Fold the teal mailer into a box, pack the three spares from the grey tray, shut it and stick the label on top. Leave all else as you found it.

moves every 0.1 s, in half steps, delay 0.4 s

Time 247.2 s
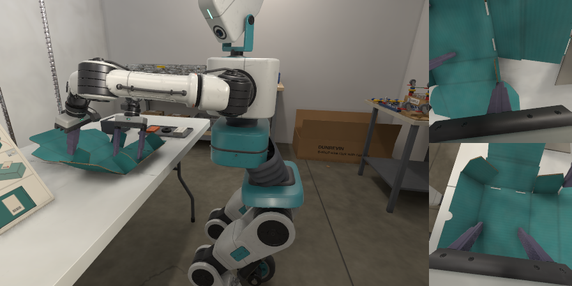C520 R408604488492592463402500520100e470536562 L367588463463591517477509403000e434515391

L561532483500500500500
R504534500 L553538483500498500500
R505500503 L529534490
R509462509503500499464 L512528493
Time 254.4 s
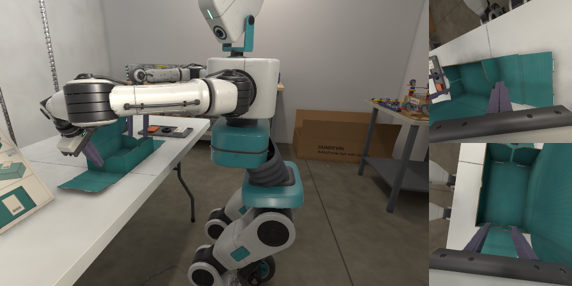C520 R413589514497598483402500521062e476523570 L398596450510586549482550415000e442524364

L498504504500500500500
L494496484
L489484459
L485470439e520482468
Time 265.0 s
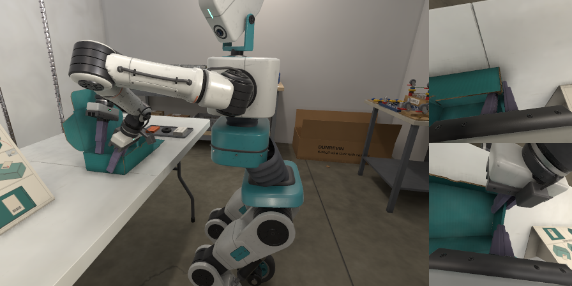C520 R394587458493593464482464409000e457528529 L405602456450586510480500402014e436508383

R556468582503516495500
R546478589503538488500 L500502500500500500496
R536490595506558483500
R530498599505566480500
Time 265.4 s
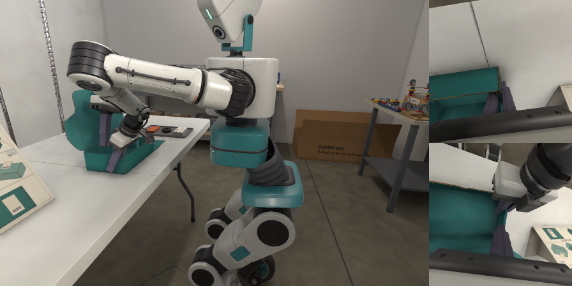C520 R400579466493594466481466408000e460523543 L404603456451587510480500402009e436507383

R526500597505570480500
R525500596506572478500 L500500500
R524502594508570479500
R525504596508570479500e535482542
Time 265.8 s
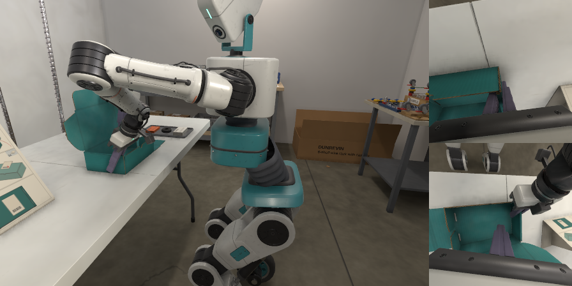C520 R410575485491596472449471419000e468521560 L404603456451587510480500402009e436507383

R524506598507568481500
R521514599508560484500
R519524598509550486500
R516536596509538491500
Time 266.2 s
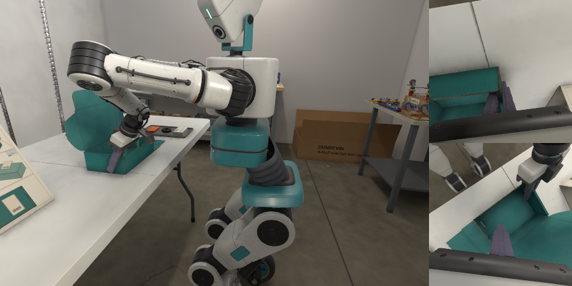C520 R415575506492598481411485456000e476518571 L404603456451587510480500402009e436508383

R513546593510526494500
R512550590511520496500
R512552590511518496500
R511554588511518496500
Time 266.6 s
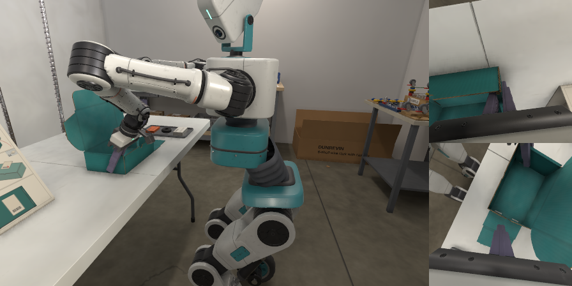C520 R420579528497599489400496497000e485519579 L404603456451587510480500402009e436508383

R510556580510516498500
R506560552507510499500
R503560521503504499500
R500538504
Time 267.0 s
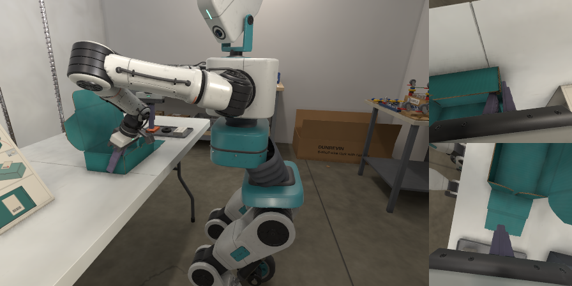C520 R422590548499600496401500513000e491523584 L404603456451587510480500402009e436508383

hold
hold
hold
hold
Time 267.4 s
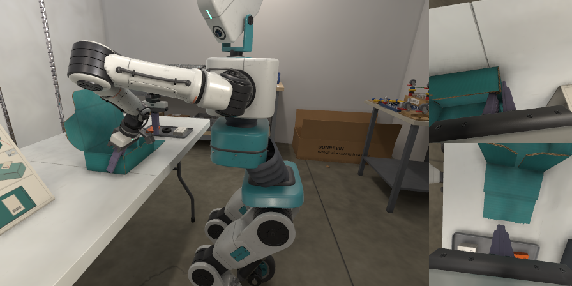C520 R424603557500600500402500520000e493527585 L404603456451587510480500402009e436508383

L500498500
R502498501 L503496499
hold
hold
hold
